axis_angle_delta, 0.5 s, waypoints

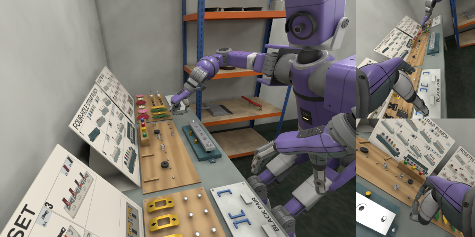R 520 -280 69, 1 0 -100, 100 1 1, 7, tips 18 30 107, 18 62 108, 6 44 67, -10 41 60. L 411 315 186, 0 -1 -100, -59 81 -1, 96, tips 15 12 123, 21 -106 124, 4 -106 125, -13 -107 122. Base. Camera 696 554 478, -18 -88 -45, -98 21 -3

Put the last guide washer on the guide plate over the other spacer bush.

right position: -6.0 4.9 -0.6; rotation: 0.34 0.94 0.10 0.3; gripper: 0.0; thumb: -0.1 0.4 -0.2; index: 0.1 -0.7 -0.3; middle: 0.0 0.0 -0.3; ring: 0.0 0.1 -0.3
left position: 0.0 0.0 0.0
base: 0.0 0.0 0.0
